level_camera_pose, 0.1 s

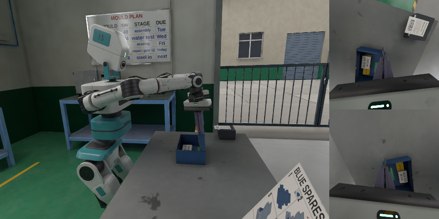R 173 340 907, 13 99 3, -84 10 54, 2. L 226 341 1186, 11 99 -7, 98 -10 18, 2. Base. Camera 544, -1 23 97, 100 4 0
R543585477513599503416510554002 L557585547511599493598490518002 B500500500

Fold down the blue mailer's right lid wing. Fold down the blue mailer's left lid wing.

R542585478513599500428509569000 L555585546512599496593491536000
